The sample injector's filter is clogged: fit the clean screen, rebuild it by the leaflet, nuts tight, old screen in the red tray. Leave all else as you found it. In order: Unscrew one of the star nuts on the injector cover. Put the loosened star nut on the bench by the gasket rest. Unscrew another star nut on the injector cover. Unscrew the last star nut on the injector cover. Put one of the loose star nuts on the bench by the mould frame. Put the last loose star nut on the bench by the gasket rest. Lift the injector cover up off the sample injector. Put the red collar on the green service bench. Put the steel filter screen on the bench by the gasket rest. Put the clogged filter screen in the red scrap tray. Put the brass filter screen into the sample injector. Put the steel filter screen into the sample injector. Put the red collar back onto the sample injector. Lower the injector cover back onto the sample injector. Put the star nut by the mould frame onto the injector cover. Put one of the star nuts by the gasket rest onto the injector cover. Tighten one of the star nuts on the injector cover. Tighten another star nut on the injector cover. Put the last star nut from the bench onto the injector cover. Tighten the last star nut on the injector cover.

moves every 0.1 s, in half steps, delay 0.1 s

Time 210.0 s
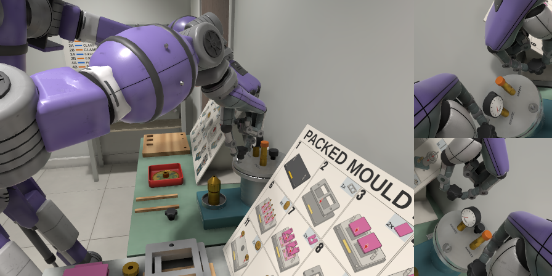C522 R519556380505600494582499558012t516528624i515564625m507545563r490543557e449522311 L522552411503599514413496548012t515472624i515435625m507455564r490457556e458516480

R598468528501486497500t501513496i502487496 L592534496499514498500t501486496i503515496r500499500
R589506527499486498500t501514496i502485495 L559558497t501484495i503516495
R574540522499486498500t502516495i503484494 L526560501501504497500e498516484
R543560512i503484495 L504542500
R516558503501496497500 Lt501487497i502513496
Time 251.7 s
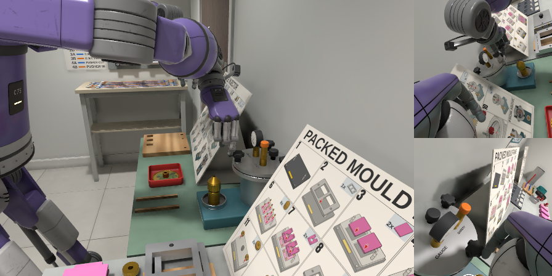C522 R510564400502600500530500405021t515522624i514573625m507543575r490540566e469502359 L484541465500600500429500571022t515479624i515428625m506456574r490460566e409499526

R565494521509504473500i501498500e499492526
R552520519507504474500i500501500
R519536506506502483500
R494526479502498495500
R482510458498496507500
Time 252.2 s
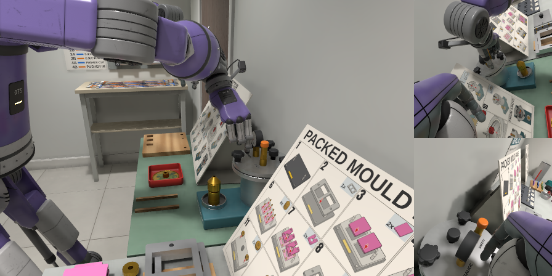C522 R521566403520598506528500404020t515522624i515571625m507543575r490540566e469502361 L484541465500600500429500571022t515479624i515428625m506456574r490460566e409499526

R469502462492494520500
R456502480488496532500
R451502499490498529500i498501500
R457500512495500521500
R485498499497498510500i500496500
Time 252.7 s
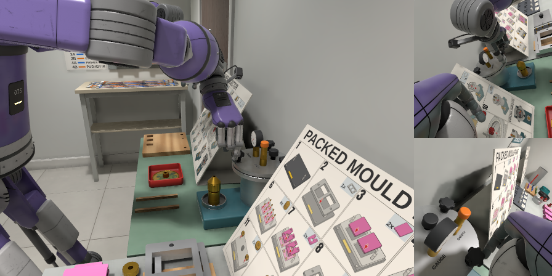C522 R511567397502600501532500405022t515522624i514574625m507543575r490540566e469502356 L484541464500600500429500571022t515479624i515428625m506456574r490460566e409499526

R511500483499496503500i500498500e501490487
R533500479499482498500e502484482
R543500488500468500500
R531498497500462500500
R513500500500460500500
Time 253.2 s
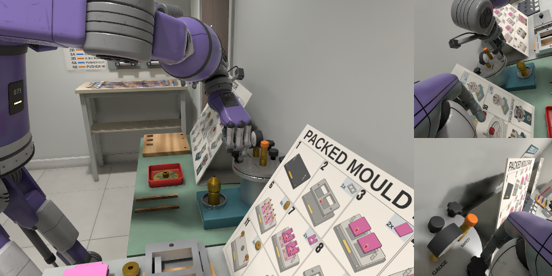C522 R516567394500600500546500411021t515522624i515572625m507543574r490540566e469500354 L484540464500600500429500571022t515479624i515428625m506456574r490460566e409499526

R502500499500458500500
R500500500500458500500
R500500500500462500500
R500500500500464500500e499484468
R500500500500476500500
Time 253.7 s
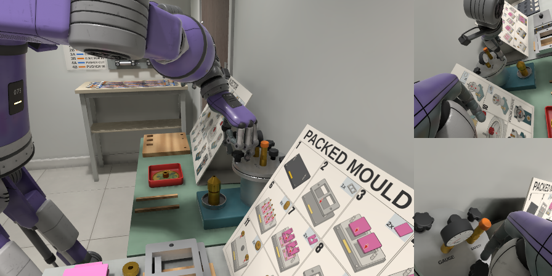C522 R517567394500600500574500433021t515522624i515572625m507543574r490540566e469498346 L484541465500600500429500571022t515479624i515428625m506456574r490460566e409499526

hold
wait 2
Rt500502500i500497500
Rt500504500i500495500
Rt500504500i500495500
Rt500504500i500495500
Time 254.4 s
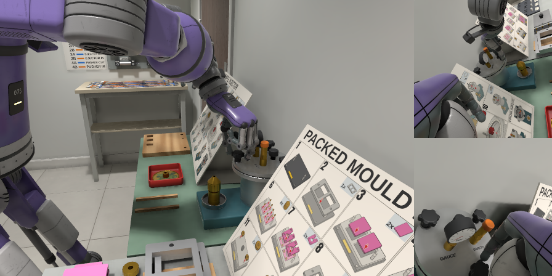C522 R517567394500600500579500439018t515524624i515570625m507543574r490540566e469497343 L484541465500600500429500571022t515479624i515428625m506456574r490460566e409499526

Rt500499500i501495500
Rt500500499i500499500
Rt502518495i503482494m500500498r500500499
Rt504536486i506466484m500500497r500500497
R498500501500502500500t506546477i509457474m500500497
R497502499500514500500t505541479i508460476m500500497r500500497
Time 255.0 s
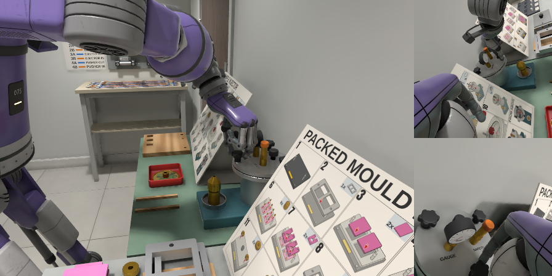C522 R517566394500600500579500439010t516529623i516563625m507544573r490540565e469496343 L484541465500600500429500571022t515479624i515428625m506456574r490460566e409499526

R499504498500528500500t505542478i509459475m500500497r500500497
R499504498501536502500i509458474m500500497
R499504498501538502500t507543477m500500497r500500497
R497504497500538500500m500500497
R497504497498540501500m500500497r500501497
